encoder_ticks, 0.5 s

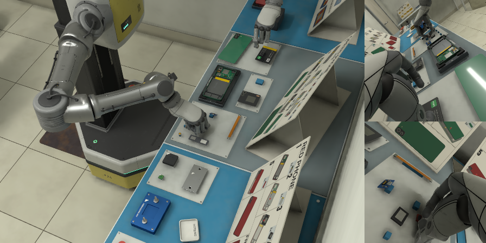R joints 47 87 -46 122 -124 61 -120, 569 -337 6, 9 0 -100, 100 -5 9, 0, tips 18 42 123, 19 62 124, 7 47 74, -11 44 65. L joints 59 50 -39 104 105 -69 -33, 642 96 62, 0 -21 -98, 0 98 -21, 28, tips 15 -20 122, 17 -82 124, 7 -47 81, -11 -43 72. Torso joints 571. Camera 1024 -1226 1292, -31 55 -78, 91 42 -7
2587,3042,1522,3439,634,2742,681,0,18,42,123,19,62,124,7,47,74,-11,44,65,2723,2621,1608,3226,3242,1262,1670,28,15,-20,122,17,-82,124,7,-47,81,-11,-43,72,571

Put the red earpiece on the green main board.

2582,3050,1521,3434,639,2730,674,0,19,47,121,20,55,122,7,48,69,-11,45,62,2723,2621,1608,3225,3242,1262,1670,28,15,-20,122,17,-82,124,7,-47,81,-11,-43,71,571
